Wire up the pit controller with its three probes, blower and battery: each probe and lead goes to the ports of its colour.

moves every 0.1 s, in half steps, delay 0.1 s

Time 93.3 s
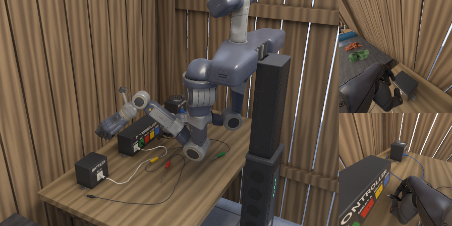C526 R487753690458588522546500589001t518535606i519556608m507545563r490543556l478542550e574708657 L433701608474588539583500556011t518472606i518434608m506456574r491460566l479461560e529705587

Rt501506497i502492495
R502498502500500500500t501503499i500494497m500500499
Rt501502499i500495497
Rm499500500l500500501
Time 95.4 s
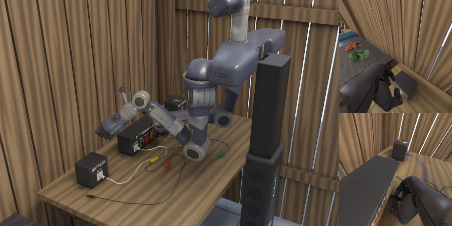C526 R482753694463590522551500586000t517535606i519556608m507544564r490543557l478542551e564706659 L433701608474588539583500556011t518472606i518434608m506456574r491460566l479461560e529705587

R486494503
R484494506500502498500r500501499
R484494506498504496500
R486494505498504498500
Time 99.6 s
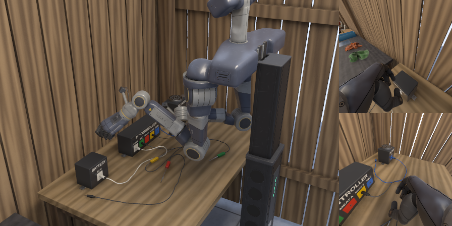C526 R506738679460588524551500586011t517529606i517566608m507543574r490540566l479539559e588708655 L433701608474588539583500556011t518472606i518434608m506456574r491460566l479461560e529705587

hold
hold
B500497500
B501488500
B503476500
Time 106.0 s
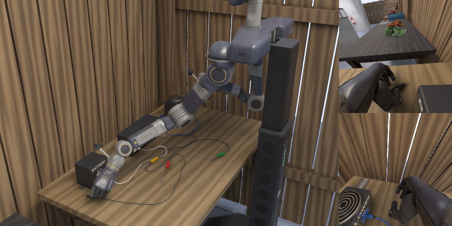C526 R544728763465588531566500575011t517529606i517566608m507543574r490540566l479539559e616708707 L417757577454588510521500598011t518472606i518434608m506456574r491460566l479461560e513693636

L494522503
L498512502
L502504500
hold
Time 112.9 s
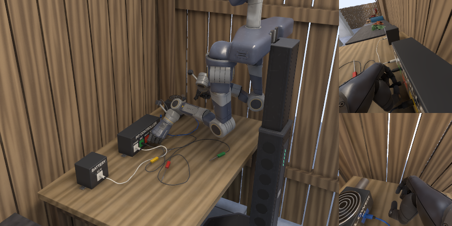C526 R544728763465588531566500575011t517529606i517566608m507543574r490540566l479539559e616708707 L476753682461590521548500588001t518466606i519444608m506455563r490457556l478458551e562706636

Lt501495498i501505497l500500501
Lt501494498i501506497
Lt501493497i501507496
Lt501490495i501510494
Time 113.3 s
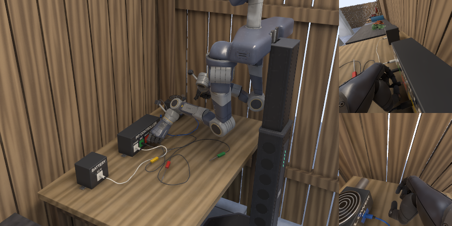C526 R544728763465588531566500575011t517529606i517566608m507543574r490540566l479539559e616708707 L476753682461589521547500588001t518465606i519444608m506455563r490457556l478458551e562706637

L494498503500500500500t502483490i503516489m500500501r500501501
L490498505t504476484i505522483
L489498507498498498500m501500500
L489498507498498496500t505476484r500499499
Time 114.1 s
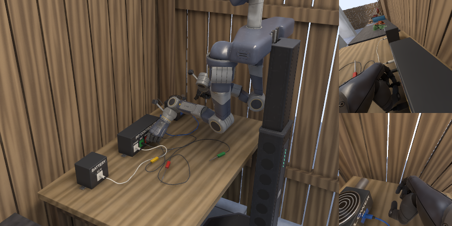C526 R544728763465588531566500575011t517529606i517566608m507543574r490540566l479539559e616708707 L474753683463591518545501589000t516464606i519444608m507455563r490457556l478458551e561704643

L483494512500496498500
hold
L485494510500500500500t506477484i506523481
hold
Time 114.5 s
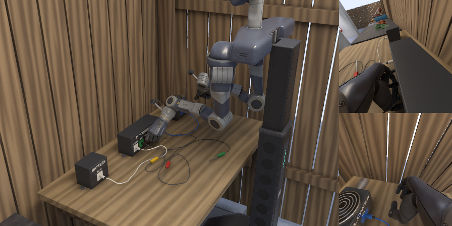C526 R544728763465588531566500575011t517529606i517566608m507543574r490540566l479539559e616708707 L473753684465592516542501591000t516464606i518443609m507454563r490457556l478459551e560703647

hold
hold
L496498502505504510500
L500500498510508515500
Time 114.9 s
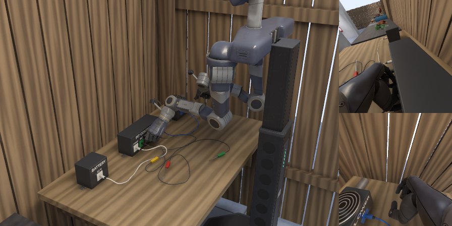C526 R544728763465588531566500575011t517529606i517566608m507543574r490540566l479539559e616708707 L473753684463591517543501590000t516464606i518443609m507454563r490457556l478459551e560703646

L502500496509508511500
L504498496505506506500
hold
hold
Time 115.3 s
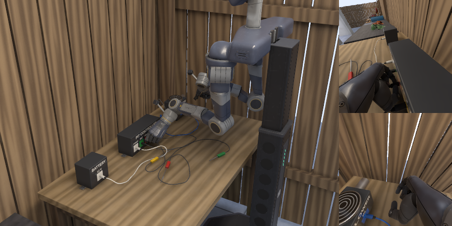C526 R544728763465588531566500575011t517529606i517566608m507543574r490540566l479539559e616708707 L473753684459588522547500588000t517464606i518444609m507455563r490457556l478459551e561705640

hold
hold
hold
L502498498t503481487i505520485
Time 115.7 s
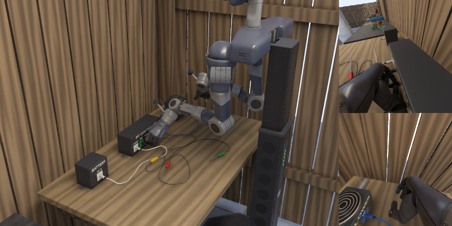C526 R544728763465588531566500575011t517529606i517566608m507543574r490540566l479539559e616708707 L473753684459588522547500588000t517464606i518444609m507455563r490457556l478459551e561705639

L500498498500502500500t501492496i502508496
Lt500501500i500499500
L502498498t500502500i500498500
L512502495t500503500i499496500
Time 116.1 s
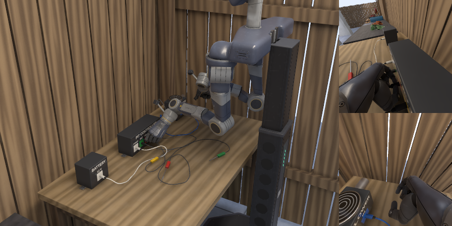C526 R544728763465588531566500575011t517529606i517566608m507543574r490540566l479539559e616708707 L473753683459588522548500588001t517465606i519443609m507455563r490457556l478459551e561705639

L519504488t500504500i499496500
L522504484t500505500i499493499m500501505r500500503l500501501
L523502486i499495499m500501506r500502506l501502505
L515500490t501501500m499500506r500501504l501501504
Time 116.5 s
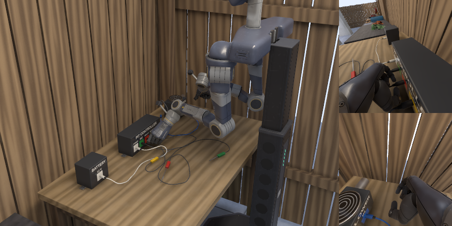C526 R544728763465588531566500575011t517529606i517566608m507543574r490540566l479539559e616708707 L477754681459588522548500588009t517470606i518437608m507455566r490457558l478459551e562706635

Li500500499m499500506r500502505l501501503
Lm500501505r500502503l501502503
Li500501500m500501504r500502503
Lt500496500i500504500r500500503l500500504
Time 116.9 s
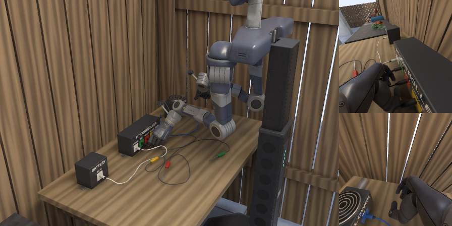C526 R544728763465588531566500575011t517529606i517566608m507543574r490540566l479539559e616708707 L478754681459588523548500588009t518470606i518435608m506456573r490460564l479462557e562707632

Lt500495500i501505500
Li501505500
Li501505500
Lt500499500i500505500
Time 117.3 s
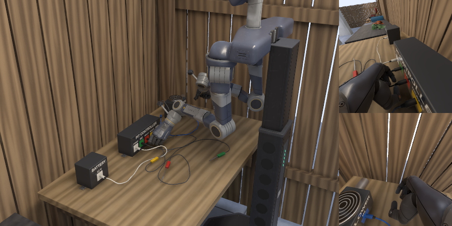C526 R544728763465588531566500575011t517529606i517566608m507543574r490540566l479539559e616708707 L478754681459588523548500588002t518466606i518440608m506457574r490460566l479461560e562707632

Lt500499500i500505500
Lt500498500i500505500
Lt500497500i501505500
Lt500497500i500500499
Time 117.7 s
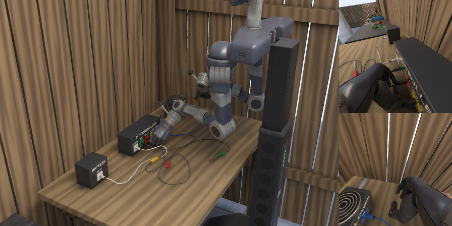C526 R544728763465588531566500575011t517529606i517566608m507543574r490540566l479539559e616708707 L478754681459588522548500588000t518464607i519445608m506457574r490459566l479461560e562707632

Lt500497498i501505497
Lt502487492i503514491m500500498r500500497l500499498
Lt503479485i505521484m500500497l501500497
Lt503477483i505522482m500500497r500500497l501499497
Lm500500497r500500497l501499497
Lt503480487i505519486m500500497
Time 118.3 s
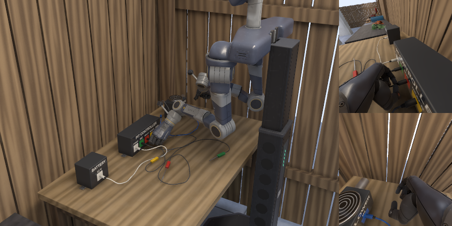C526 R544728763465588531566500575011t517529606i517566608m507543574r490540566l479539559e616708707 L478754681459588522548500588000t518462606i519448607m506456571r490459563l479460557e562707632

Lt502484490i503516489m500500497r500500497l500500498
Lt502489494i503512493m500500497r500500497l500500498
Lm500500497l500500498
Lm500500497r500499497l500499498
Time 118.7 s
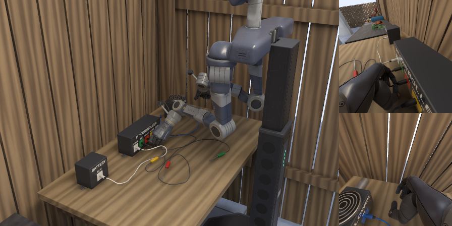C526 R544728763465588531566500575011t517529606i517566608m507543574r490540566l479539559e616708707 L478754680459589522548500588000t517462606i519448608m506456567r490459559l479460554e562707632

hold
L502498500500498500500m500499497l500499498
L500498502498498498500r499499499
L496498504498498496500
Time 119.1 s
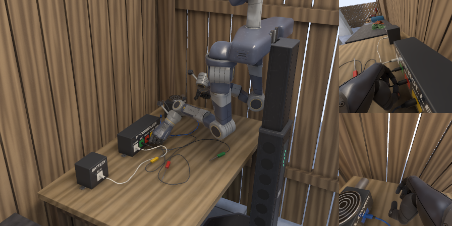C526 R544728763465588531566500575011t517529606i517566608m507543574r490540566l479539559e616708707 L478754681459589522547500588000t517462606i519448608m506456564r491459557l478459552e562706634

L493496507500496496500t502487492i503513491r499499499
L491496507500496496500t502485491i503515490r500499499
L489496509498496498500t503482489i504517488
L487496511498496498500t504480487i504519486
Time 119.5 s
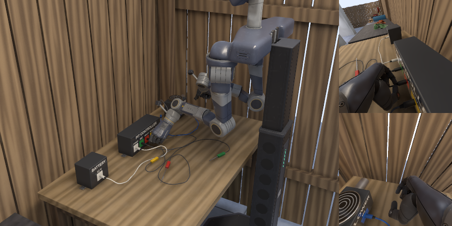C526 R544728763465588531566500575011t517529606i517566608m507543574r490540566l479539559e616708707 L478754681462590519545500589000t516462606i519447608m506455563r490458556l478458551e562706637

L487494513500498498500t505478485i505521483
L485494514500500498500t506477483i506523481e501490530
L485494514500500500500t506477483
hold
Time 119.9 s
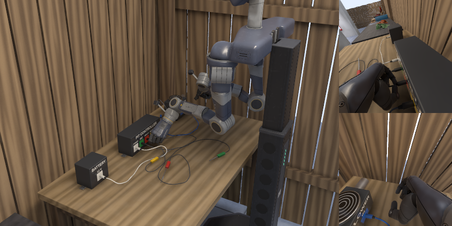C526 R545728762465588531566500575011t517529606i517566608m507543574r490540566l479539559e616708707 L477754681463592516542501591000t515461606i519447608m506455563r490457556l478458551e562704642

hold
L495498507505506508500
L502502502509510513500
L504502500507510509500
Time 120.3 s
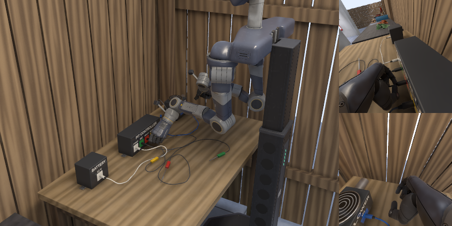C526 R544728763465588531566500575011t517529606i517566608m507543574r490540566l479539559e616708707 L477754681461591517543501590000t515461606i519447608m506455563r490457556l478458551e562705640

L506500497502508504500
hold
hold
R521498510
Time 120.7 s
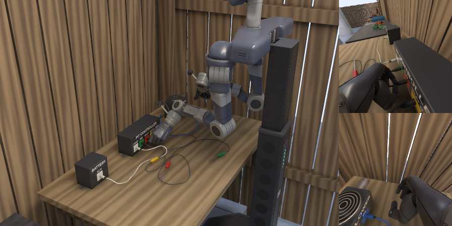C526 R544728763465588531566500575011t517529606i517566608m507543574r490540566l479539559e616708707 L478754681458588522547500588000t516461606i519448608m506455563r490457556l478458551e562706634

R539498524 Lt504484489i504515488m500500502r500501502l500501501
R556498537 Lt502497497i500500496m500501507r500502507l501501503
R567500546 L504494500t501509500i499488499r500502506l501502507
R573500551 L513478493500502500500t500511501i498487500m500501508l500501505
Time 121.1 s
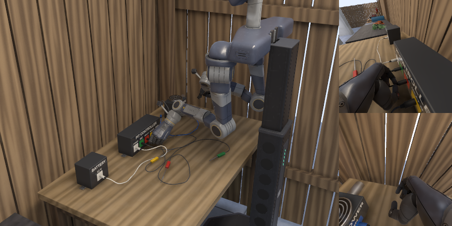C526 R553728769465588531566500575011t517529606i517566608m507543574r490540566l479539559e623707702 L478754681459588522547500588000t517462606i519446607m507456567r490459560l479460553e562706634

R576498553 L521462486t500512502i498488501r500500502
R571498547 L524456481496512498500t500505501i499496501r500500502l500500502
R562498542 L528458481493522495500t500501500m500499502r500500502
R547498531 L529466489491530495500t500499499i500501500r500500502
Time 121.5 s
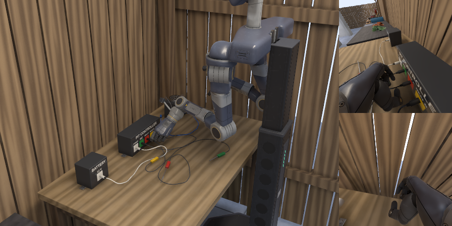C526 R567728779465588531566500575011t517529606i517566608m507543574r490540566l479539559e628705697 L482747679460589523551501586013t517473607i517433607m506457573r490460563l478460558e562707627

R534498523 L529478505489534495500r500500502l500500501
R519498512 L534490535489534493500t500499500
L543496564489532493500
R502500500 L548496580489532495500
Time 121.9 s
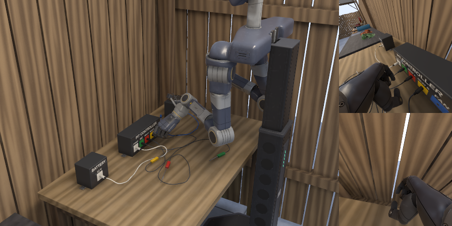C526 R575728785465588531566500575011t517529606i517566608m507543574r490540566l479539559e629704694 L490742683472593525573504569012t517472606i517434608m507456574r490460566l478461559e559708621

L548498582489534495500
L548498582489534495500
L548498582489534493500e527490554
L548498582491534493500e527488554
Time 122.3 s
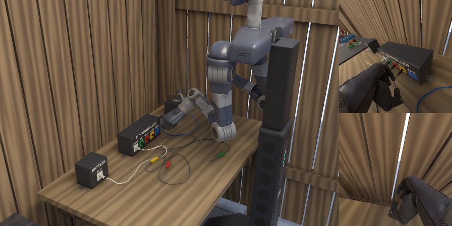C526 R575728785465588531566500575011t517529606i517566608m507543574r490540566l479539559e629704694 L500742699480595523586506550012t517472606i517434608m507456574r490460566l478461559e563707628

L548498582491534495500
L544500582491534495500
L532504581491532495500
L493514573491528495500
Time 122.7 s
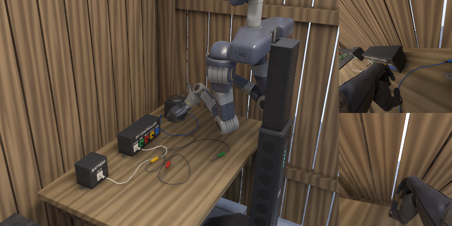C526 R575728785465588531566500575011t517529606i517566608m507543574r490540566l479539559e629704694 L512742720492598518597504523012t517472606i517434608m507456574r490460566l478461559e568703644

L452526563493526495500
L429534553496522496500
L420536546496518496500
L424532540496516498500
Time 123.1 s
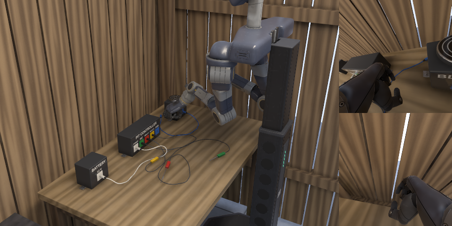C526 R575728785465588531566500575011t517529606i517566608m507543574r490540566l479539559e629704694 L501749734498599513600502504012t517472606i517434608m507456574r490460566l478461559e562697658

L431528535498514498500
L446522525500510498500
L461516516500506500500
L481508508500504500500
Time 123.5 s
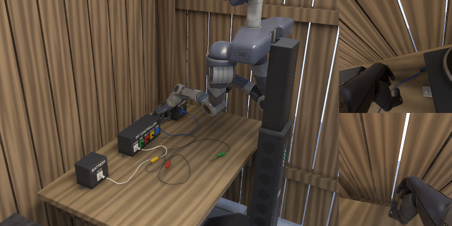C526 R575728785465588531566500575011t517529606i517566608m507543574r490540566l479539559e629704694 L488754742501599510600500494012t517472606i517434608m507456574r490460566l478461559e552691667

hold
hold
hold
hold
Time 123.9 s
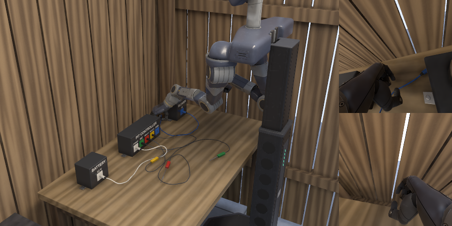C526 R575728785465588531566500575011t517529606i517566608m507543574r490540566l479539559e629704694 L486755743501599510600500493012t517472606i517434608m507456574r490460566l478461559e551690667

hold
R500498496
hold
R500498496
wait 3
L503510506500506500500t500498499i500502499
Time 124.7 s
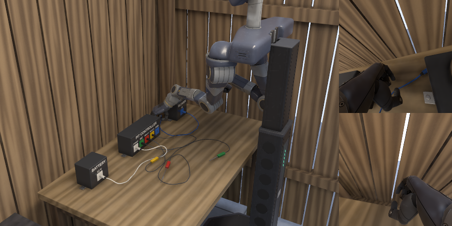C526 R575728785465588531566500575011t517529606i517566608m507543574r490540566l479539559e629704694 L486755743501599510600500493012t517472606i517434608m507456574r490460566l478461559e551690667

L503522514500510500500t501490496i502509496m500500498r500500498l501500499
L501526512500510500500t500498499i500502499m500501500r500501500l501500500
L501524506t501490496i502509496m500500498r500500498l501500499
L502520502502502502500t499503502i499498502m500500501r500500501l500500501
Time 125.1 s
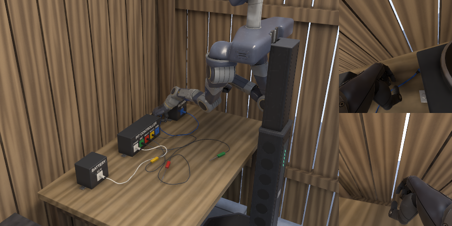C526 R575728785465588531566500575011t517529606i517566608m507543574r490540566l479539559e629704694 L487760745502600510599499487004t518466604i518439605m507457573r490460565l479461559e548689669

L502516498t500498500i500504500m499500500r500499500l500500499
Lt500505503i499496503m500500502r500500501l500500501
Lm500500501r500500501
Lt500505502
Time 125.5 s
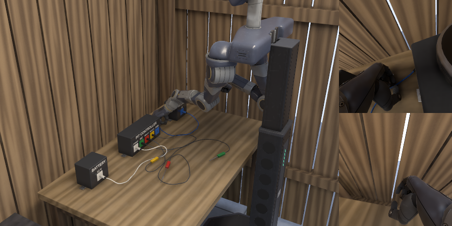C526 R575728785465588531566500575011t517529606i517566608m507543574r490540566l479539559e629704694 L487763746501599511599500486001t518465605i518441606m506457574r490460565l479461559e547689669

Li500497501
Lt500498501i500503501
Li500504501
Lt500496500
Lt500497500i501505500
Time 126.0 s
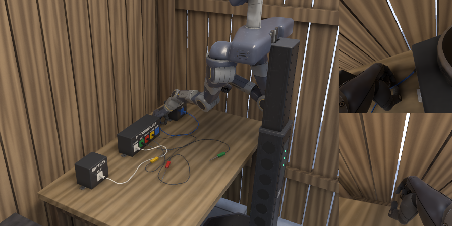C526 R575728785465588531566500575011t517529606i517566608m507543574r490540566l479539559e629704694 L487763746501599511599500486003t518466606i518440608m506456574r490460566l479461560e547689669

Li501505500
Lt500498500
Lt500498500i500504500
Lt500498500i500504500
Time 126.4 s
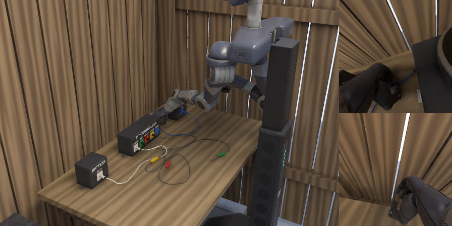C526 R575728785465588531566500575011t517529606i517566608m507543574r490540566l479539559e629704694 L487763746501599511599500486000t518463606i519446608m506456574r490460566l479461560e547689669

Lt499498501i500504500
Lt500496500i501504499
Li501505499
Lt500499499i500501499
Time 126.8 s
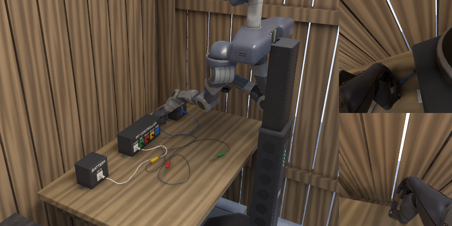C526 R575728785465588531566500575011t517529606i517566608m507543574r490540566l479539559e629704694 L487762746501599511599501486000t518462607i519448608m506456574r490460566l479461560e547689669

Lt500496498i500504497m500500499r500500499l500500499
Lt500493496i501507495m500500497r500500497l500500497
L502504496t501492496i502508495
Lm500500497r500500497l501500497
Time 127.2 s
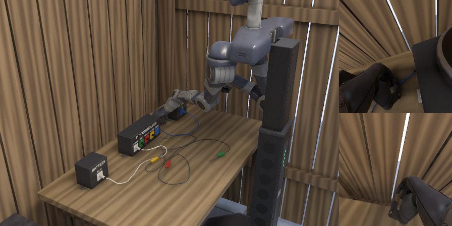C526 R575728785465588531566500575011t517529606i517566608m507543574r490540566l479539559e629704694 L487763746501599511599501486000t518462606i519448608m507456572r490460564l479461558e547689669

Lm500500497r500500497l501499498
Lm500500497r500500497l501499498
Lm500500497r500500497l500500498
L503502494m500500497r500500497l500500498
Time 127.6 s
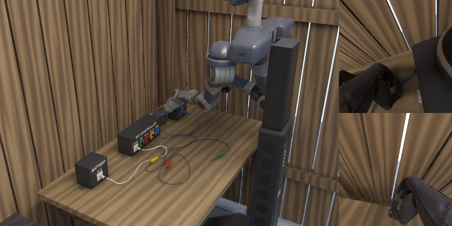C526 R575728785465588531566500575011t517529606i517566608m507543574r490540566l479539559e629704694 L487763746501599511599501486000t518462606i519448608m507456569r490460561l479460555e547689669

L510498483500494498500m500500497l500500498
L521492470500486498500m500500497r500499498l500499498e531514487
L527492465500478500500m500500497e535512488
L527496465500470502500m500499498r499499498l500499499e525508491
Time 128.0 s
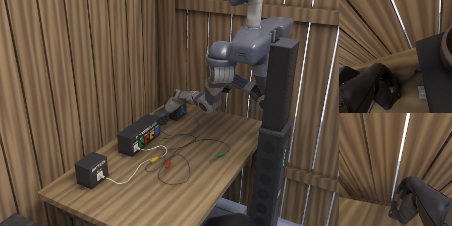C526 R575728785465588531566500575011t517529606i517566608m507543574r490540566l479539559e629704694 L489762743501599511600500491000t518462606i519448608m507456565r491460558l479460553e551691667

L525498465500468500500m500499498r499499499l500499499
L523498466500468500500t500495497i501506497
L523498466500468500500t500496498i501504498r500498500
L525500467498470500500m500500502r500499501l500501501
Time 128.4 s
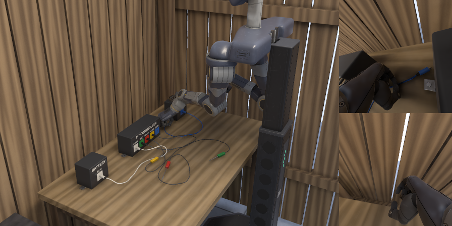C526 R575728785465588531566500575011t517529606i517566608m507543574r490540566l479539559e629704694 L495762734498599511598500518000t518462606i519448608m507455563r490458557l478458551e557693664

L521500472498474500500t500496498
L516498478500480500500m500501502
L509498485m500501502r500500501l501500501
hold
